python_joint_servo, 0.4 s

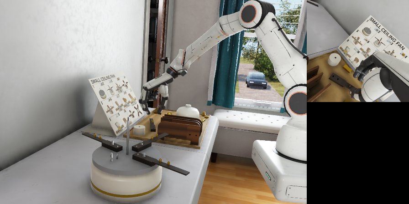R joints 48 34 89 32 52 -100, 590 -401 88, 0 0 -100, 99 15 0, 32, tips 22 40 177, 33 93 178, 9 94 178, -14 57 93, -31 56 84. Torso joints 417. Base. Camera 472 887 432, 9 -97 -23, -99 -11 5
arm.servo_j([0.835, 0.593, 1.550, 0.560, 0.909, -1.750])
arm.gripper.move(0.032)
arm.move_thumb(0.022, 0.040, 0.177)
arm.move_index(0.033, 0.093, 0.178)
arm.move_middle(0.009, 0.094, 0.178)
arm.move_ring(-0.014, 0.057, 0.093)
arm.move_little(-0.031, 0.056, 0.084)
torso.move(0.417)
base.move(0.000, 0.000, 0.000)

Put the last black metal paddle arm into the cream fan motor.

arm.servo_j([0.811, 0.533, 1.670, 0.615, 0.852, -1.770])
arm.move_ring(-0.014, 0.057, 0.094)
arm.move_little(-0.030, 0.056, 0.084)
